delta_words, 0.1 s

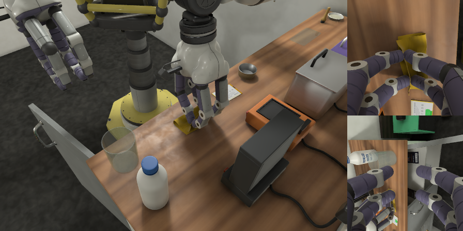R -268 399 492, 41 79 -46, -52 61 59, 46, tips 29 -36 235, 29 36 234, -29 36 234, -29 -36 234. L 75 534 471, 9 98 -15, -53 18 83, 0, tips 30 8 235, 29 -14 234, -29 1 230, -29 24 232. Camera 1361, -1 75 66, 100 1 0

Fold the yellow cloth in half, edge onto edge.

R right 0 tipaway 0 open 1t500500500i500500499m500500499r500500500 L right 3 down 2 near 2 tipnear 1 ccw 5 tipright 1 open 23t499520499i500481501m500466505r500509503
